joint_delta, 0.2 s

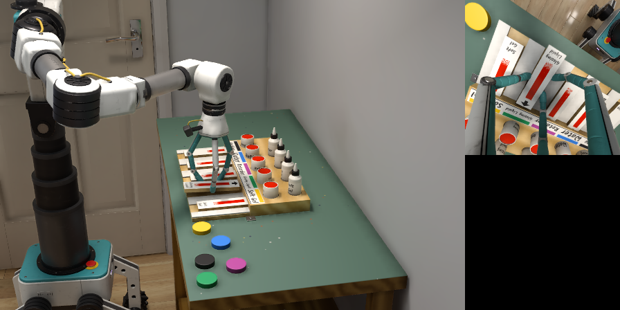R joints 78 71 -83 119 85 -89 -47, 486 -366 37, -6 0 -100, -8 100 0, 44, tips 0 -33 199, 22 14 199, -22 14 198. Torso joints 326. Base. Camera 410 -1889 842, 8 90 -43, 100 -9 -1

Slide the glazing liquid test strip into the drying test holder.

R498499499500494502501484t500514497i496488498m503490498 B500500500
